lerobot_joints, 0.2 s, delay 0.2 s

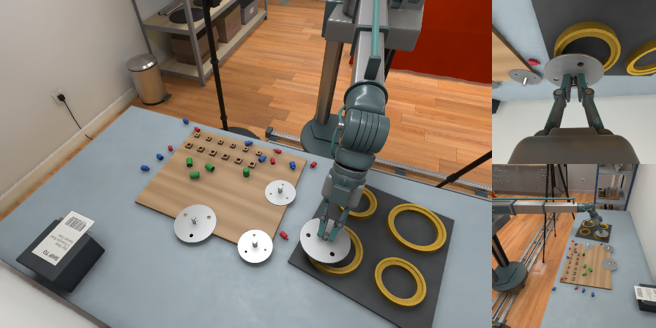R joints -7 91 213 228 -6 -63 13, 1050 103 74, 46 -4 -89, 7 100 0, 11. Torso joints 628. Base. Camera 1369 97 633, -58 -32 -75, -41 91 -7
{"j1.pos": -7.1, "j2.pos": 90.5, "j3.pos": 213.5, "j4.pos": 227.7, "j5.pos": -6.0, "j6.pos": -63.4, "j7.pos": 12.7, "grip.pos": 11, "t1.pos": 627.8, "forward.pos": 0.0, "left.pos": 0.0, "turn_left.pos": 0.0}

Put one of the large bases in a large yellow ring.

{"j1.pos": -8.4, "j2.pos": 89.6, "j3.pos": 213.2, "j4.pos": 227.3, "j5.pos": -6.5, "j6.pos": -62.6, "j7.pos": 14.1, "grip.pos": 0, "t1.pos": 627.9, "forward.pos": 0.0, "left.pos": 0.2, "turn_left.pos": 0.0}
